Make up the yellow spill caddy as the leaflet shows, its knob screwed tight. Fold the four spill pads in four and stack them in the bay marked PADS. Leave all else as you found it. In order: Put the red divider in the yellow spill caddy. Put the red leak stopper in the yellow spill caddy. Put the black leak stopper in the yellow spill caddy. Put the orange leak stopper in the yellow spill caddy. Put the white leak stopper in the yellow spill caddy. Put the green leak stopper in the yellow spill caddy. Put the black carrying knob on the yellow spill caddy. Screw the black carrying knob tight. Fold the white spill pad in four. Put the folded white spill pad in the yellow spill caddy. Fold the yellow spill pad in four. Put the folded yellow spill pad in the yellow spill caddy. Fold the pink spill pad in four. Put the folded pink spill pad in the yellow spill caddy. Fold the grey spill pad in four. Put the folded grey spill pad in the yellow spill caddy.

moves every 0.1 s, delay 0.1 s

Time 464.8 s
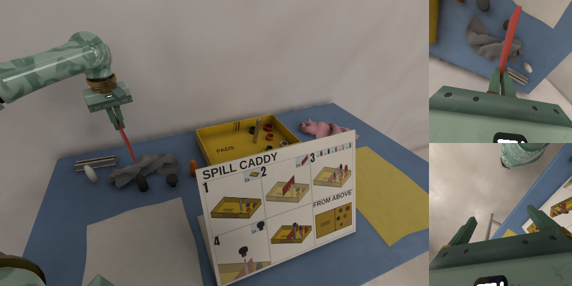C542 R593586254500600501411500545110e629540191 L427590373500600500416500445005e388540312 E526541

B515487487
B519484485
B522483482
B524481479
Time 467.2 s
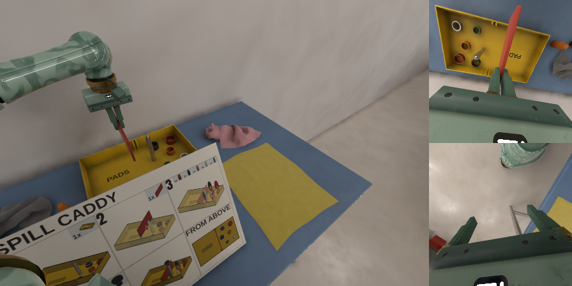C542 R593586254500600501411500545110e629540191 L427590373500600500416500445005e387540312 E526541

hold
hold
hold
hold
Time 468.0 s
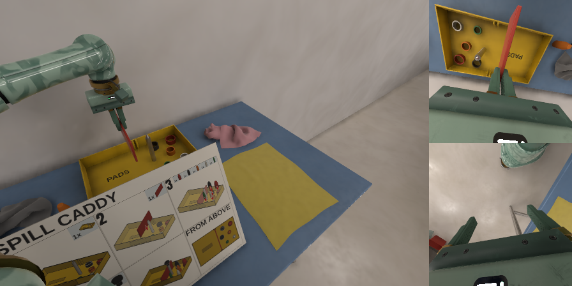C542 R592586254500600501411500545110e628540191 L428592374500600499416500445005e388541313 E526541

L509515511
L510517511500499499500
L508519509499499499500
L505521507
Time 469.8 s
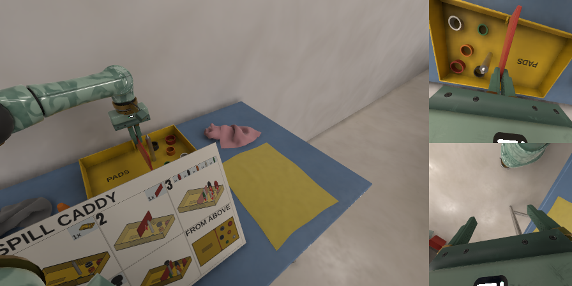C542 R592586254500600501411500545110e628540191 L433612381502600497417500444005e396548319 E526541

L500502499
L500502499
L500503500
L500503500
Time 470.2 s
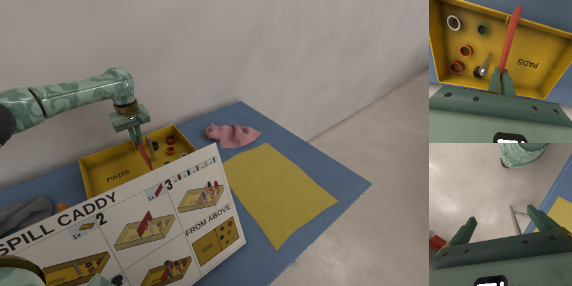C542 R592586254500600501411500545110e628540191 L434613381502600497417500443005e396548319 E526541

L500502500
L500503499
L500504499
L499505500
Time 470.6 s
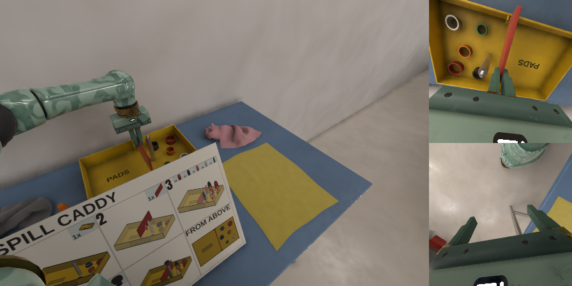C542 R592586254500600501411500545110e628540191 L434615381502600497418500443005e397549319 E526541

L499505500
L500505499
L500505499
L500505500
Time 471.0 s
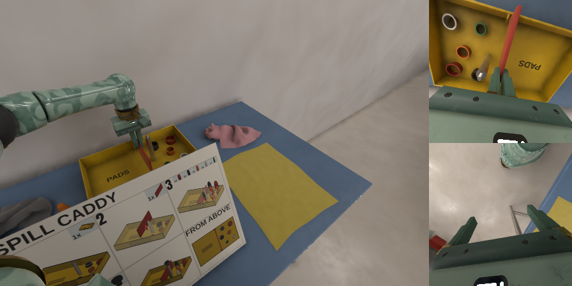C542 R592586254500600501411500545110e628540191 L433617381502600497417500444005e397550319 E526541

L500504500
L500504499
L500505499
L500505500
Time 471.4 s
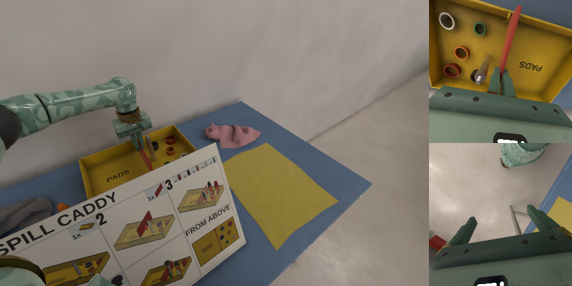C542 R592586254500600501411500545110e628540191 L433619381502600497418500443005e397550320 E526541

L500505500
L500505499
L500505499
L500504500
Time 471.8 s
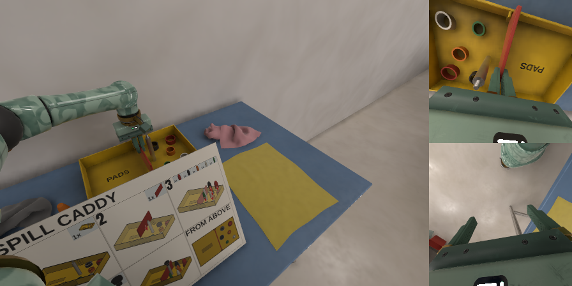C542 R592586254500600501411500545110e628540191 L434622381502600497418500443005e398551320 E526541

L499504500
L499505499
L500505499
L500505499
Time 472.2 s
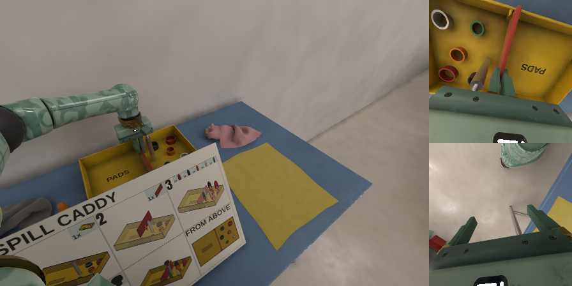C542 R592586254500600501411500545110e628540191 L433625381502600497418500443005e398552320 E526541

L500507499
L500499500
hold
hold
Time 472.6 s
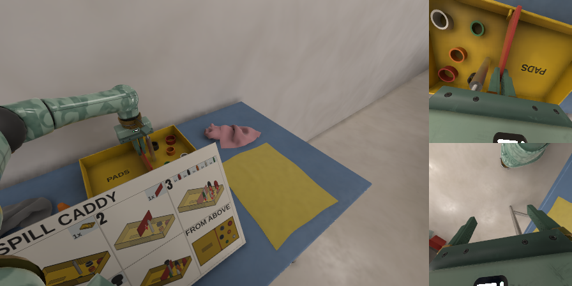C542 R592586254500600501411500545110e628540191 L433625381502600497418500443005e398553320 E526541

hold
hold
hold
L500500500500500500510
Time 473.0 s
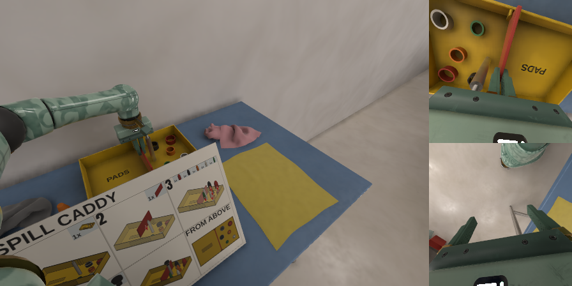C542 R592586254500600501411500545110e628540191 L433625381502600497418500443005e398552320 E526541

L500500499500500500509
hold
hold
L500498500
L500494500
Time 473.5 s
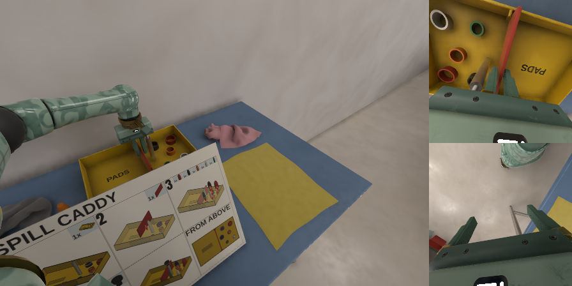C542 R592586254500600501411500545110e628540191 L434625380502600497418500443014e398553320 E526541

L500489500
L499483500
L500477500
L500471500
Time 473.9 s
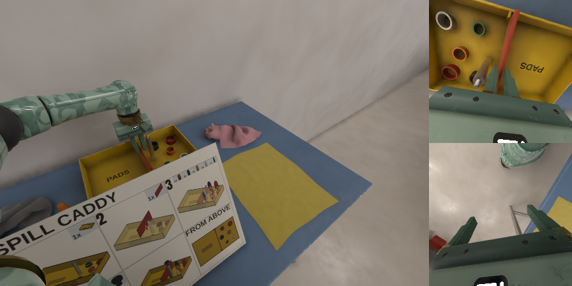C542 R592586254500600501411500545110e628540191 L433621381502600497418500443014e397551320 E526541

L500467498
L500466496
L499467492500500500500
L498472487
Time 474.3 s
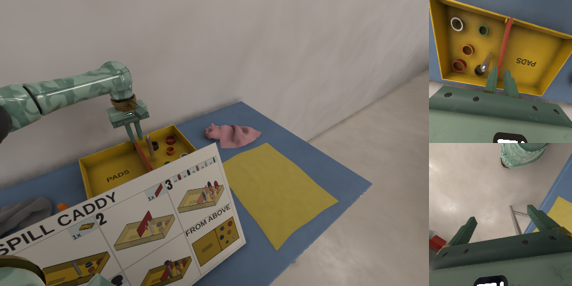C542 R592586254500600501411500545110e628540191 L433607380502600498417500444014e395546319 E526541

L496478482
L496485478
L497490480
L498496488
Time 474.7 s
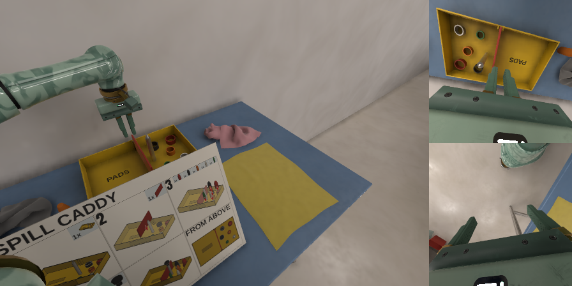C542 R592586254500600501411500545110e628540191 L432597373502600498417500444014e389543314 E526541

hold
hold
hold
B500500502
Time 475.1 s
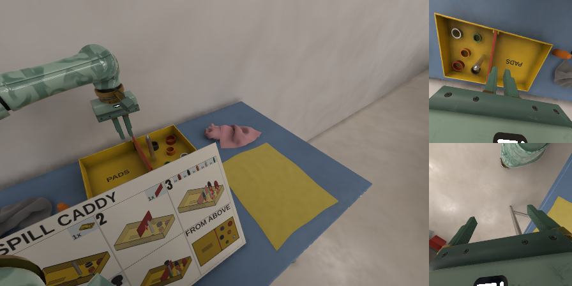C542 R592586254500600501411500545110e628540191 L431596370502600498417500444014e387543312 E526541

B500498508
B500496519
B500494531
B501492541
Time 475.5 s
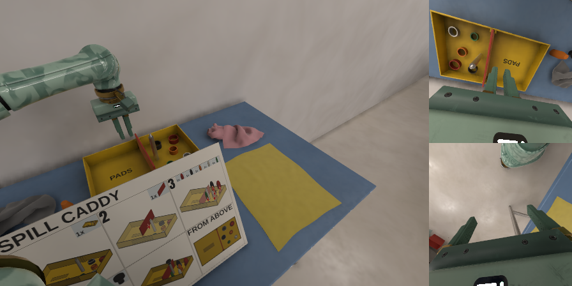C542 R592586254500600501411500545110e628540191 L431596370502600497417500444014e388543312 E526541

B501490551
B501488559
B501487566
B501486571
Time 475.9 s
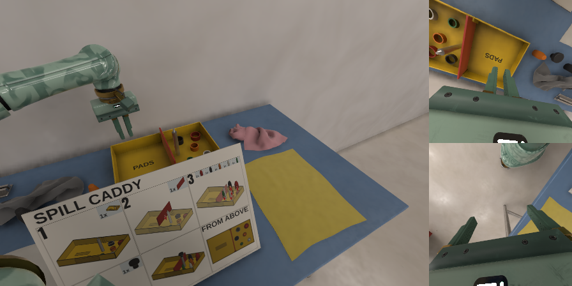C542 R592586254500600501411500545110e628540191 L431596370502600497417500444014e388543312 E526541

B501485576
B502485577
B502485578
B501485576
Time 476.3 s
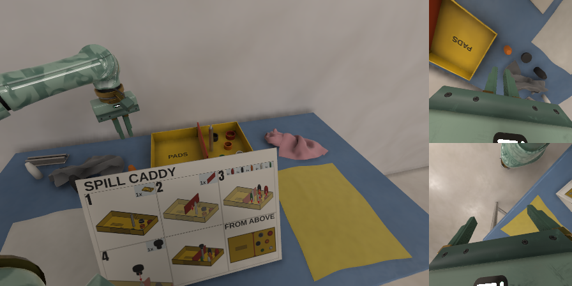C542 R592586254500600501411500545110e628540191 L431596370502600497417500444014e388543312 E526541

B501486572
B501487567
B501488562
B501489553
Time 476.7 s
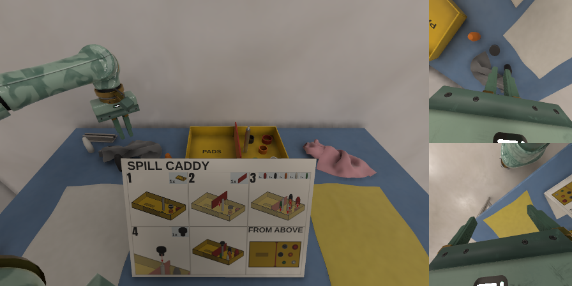C542 R592586254500600501411500545110e630540194 L431596370502600497417500444014e386543309 E526541

B501491544
B501493533
B500495523
B500498511
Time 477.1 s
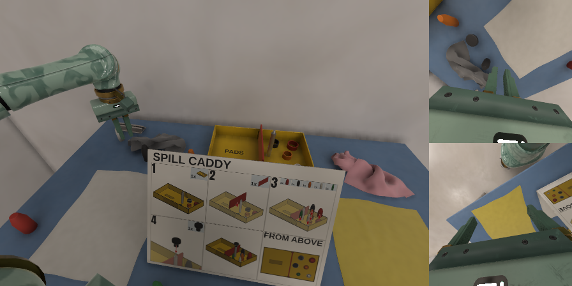C542 R592586254500600501411500545110e628540191 L431596370502600497417500444014e388543312 E526541

hold
hold
hold
hold
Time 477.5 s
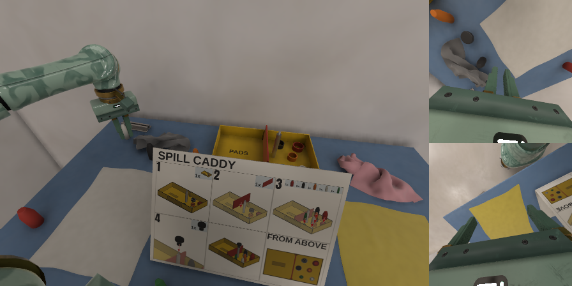C542 R592586254500600501411500545110e628540191 L431596370502600497417500444014e388543312 E526541

L494500495500501500540
L487502489500501500540
L480503483500501500538
L475503480500502500500
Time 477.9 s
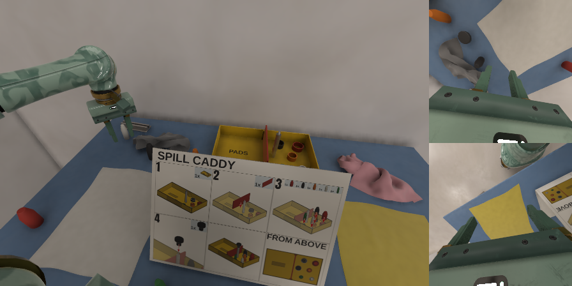C542 R592586254500600501411500545110e628540191 L429597368502600497417500445053e385542310 E526541

L471504476500503500500
L469504474501503501500
L467504473500503501500
L467504473500503500500
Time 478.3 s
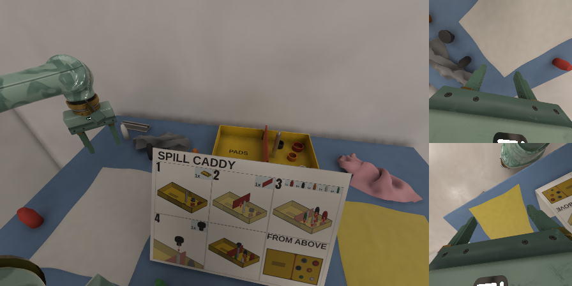C542 R592586254500600501411500545110e628540191 L417599358501600499415500448061e376541298 E526541

L468505474500503500500
L468505474
L468505473500502500500e489496466
L467505473500503501500e490497464
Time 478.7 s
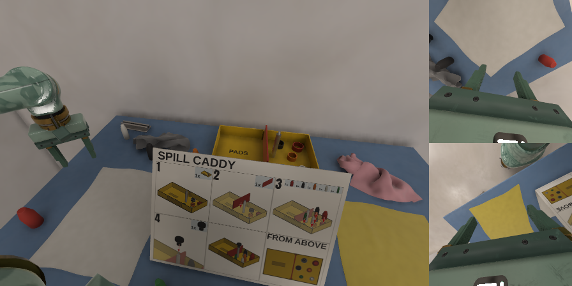C542 R592586254500600501411500545110e628540191 L402601347501600499413500451061e369538283 E526541

L467504473500503501500e493499467
L468504473500503500500e494500465
L468505473500503500500
L467506473499503501500
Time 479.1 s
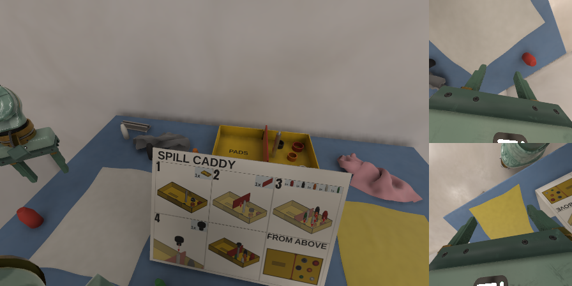C542 R592586254500600501411500545110e628540191 L388603335501600500411501455061e365537267 E526541

L469507474499502501500
L471509476500502500500e500504472
L478515481500502500500e500508480
L485521487e501509489
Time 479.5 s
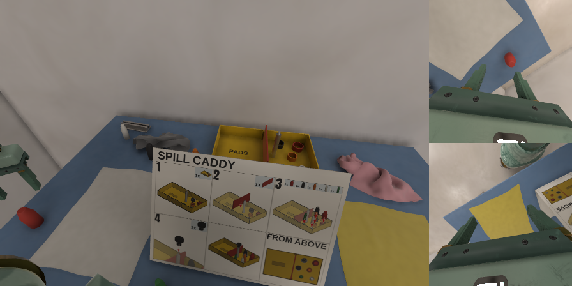C542 R592586254500600501411500545110e628540191 L374607325500600500409500459061e364538254 E526541

L491521492
L495517495
L498508497
L499502499
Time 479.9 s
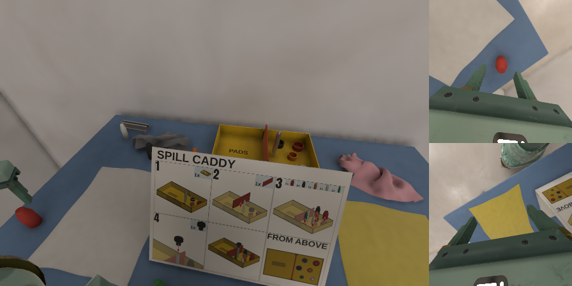C542 R592585253500600501411500545110e628540190 L369614320500600500409500459061e365540250 E526541

L500500500
hold
hold
hold
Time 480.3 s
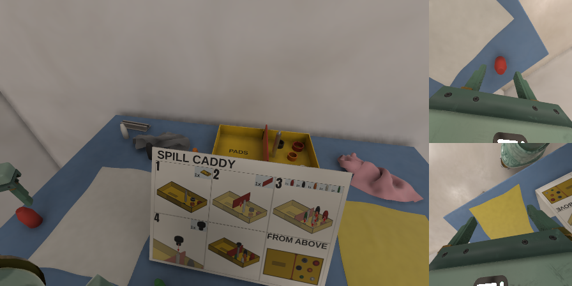C542 R592585253500600501411500545110e628540191 L369615320500600500409500459061e365540250 E526541

L499503501
L497508504
L496512506
L495516505
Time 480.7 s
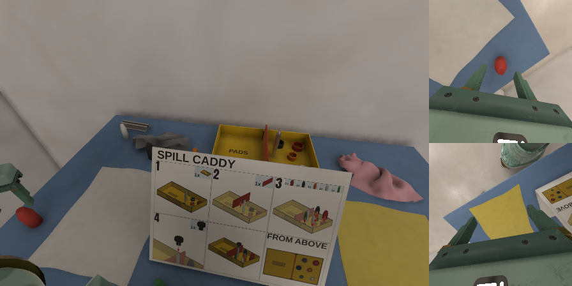C542 R592585253500600501411500545110e628540191 L369616321500600500409500459061e365540252 E526541

L497519503e500510505
L499522500
L500521500
L500519500
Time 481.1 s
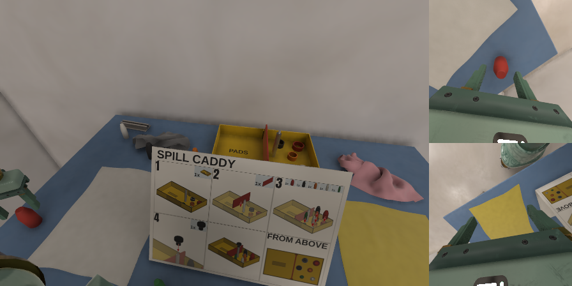C542 R592585253500600501411500545110e628540191 L367625322500600500409500459061e364543255 E526541

L500515500
L500511499
hold
L500501500
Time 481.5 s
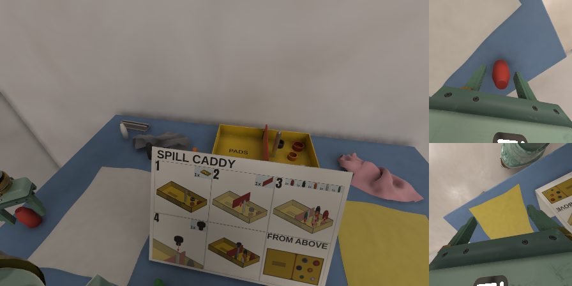C542 R592585253500600501411500545110e628540191 L367632323500600500409500459061e364545257 E526541

hold
hold
L500500500500500500493
hold
hold
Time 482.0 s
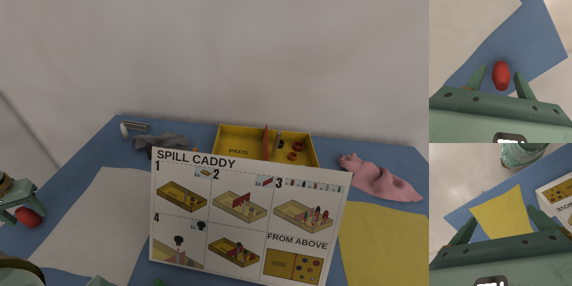C542 R592585253500600501411500545110e628540191 L367632323500600500409500459059e364545257 E526541

L500499500500500500493
hold
L500500499500500500493
hold
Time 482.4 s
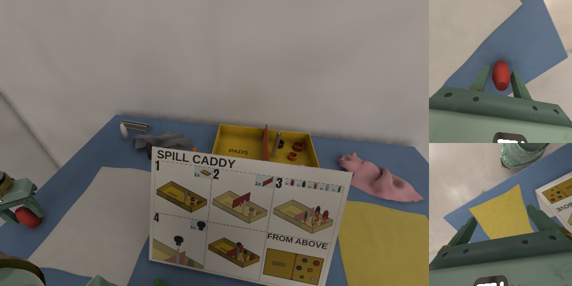C542 R592585253500600501411500545110e628540191 L367632323500600500409500459047e364545257 E526541

L500500500500500500493
L500499500
L500499500500500500493
hold
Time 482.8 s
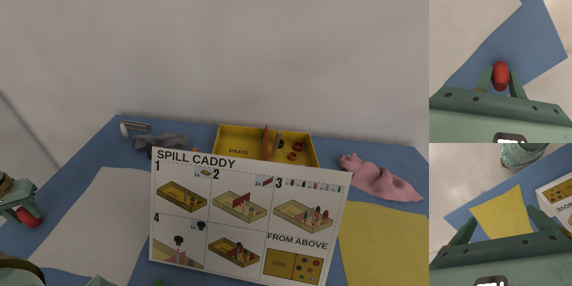C542 R592585253500600501411500545110e628540191 L367632323500600500409500459035e364545257 E526541

hold
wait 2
L500492500
L500483500
L500474499
